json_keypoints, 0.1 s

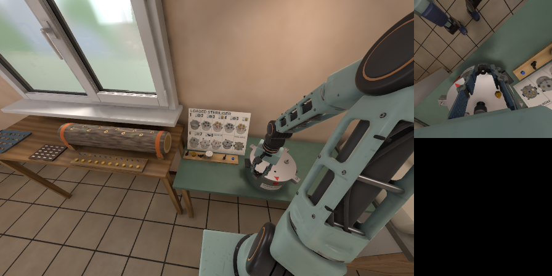R 395 -76 188, 0 0 -100, 46 89 0, 40. Base. Camera 1 144 798, 70 7 -71, 11 -99 0
{"arm": {"points": [394.6, -75.6, 308.0, 380.5, -102.5, 188.1, 408.5, -48.9, 188.0]}, "base": [0.0, 0.0, 0.000]}

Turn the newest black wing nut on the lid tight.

{"arm": {"points": [394.4, -75.8, 307.9, 380.9, -99.6, 187.9, 407.8, -52.1, 187.9]}, "base": [0.0, -0.2, 0.000]}
